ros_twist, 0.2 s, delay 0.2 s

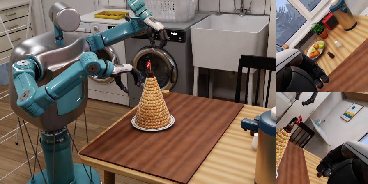R 630 -150 294, 19 34 -92, 45 80 39, 36, tips 15 21 125, 21 72 125, 4 73 126. L 573 189 366, 6 1 -100, -100 1 -6, 19, tips 15 -30 124, 21 -64 125, 4 -64 126. Base. Camera 1425 -1375 881, -49 78 -39, 86 51 -5

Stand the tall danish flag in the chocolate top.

right_twist: {linear: {x: 0.000, y: 0.000, z: 0.000}, angular: {x: 0.00, y: 0.00, z: 0.00}}
right_gripper: {position: 0.036}
right_thumb: {thumb_x: 0.000, thumb_y: 0.000, thumb_z: 0.000}
right_index: {index_x: 0.000, index_y: 0.000, index_z: 0.000}
right_middle: {middle_x: 0.000, middle_y: 0.000, middle_z: 0.000}
left_twist: {linear: {x: -0.006, y: 0.017, z: -0.001}, angular: {x: 0.00, y: 0.00, z: 0.00}}
left_gripper: {position: 0.019}
left_thumb: {thumb_x: 0.000, thumb_y: 0.000, thumb_z: 0.000}
left_index: {index_x: 0.000, index_y: 0.000, index_z: 0.000}
left_middle: {middle_x: 0.000, middle_y: 0.000, middle_z: 0.000}
cmd_vel: {linear: {x: 0.000, y: 0.000}, angular: {z: 0.00}}
